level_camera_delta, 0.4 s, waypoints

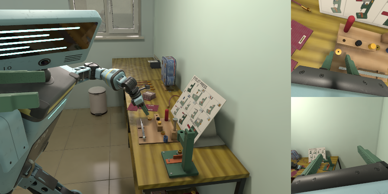R -177 113 302, 93 7 36, 36 -2 -93, 110. L 10 580 1117, 49 87 5, 11 0 -99, 37. Base. Camera 1431, 0 40 92, 100 -1 0

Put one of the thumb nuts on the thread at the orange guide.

L524545505
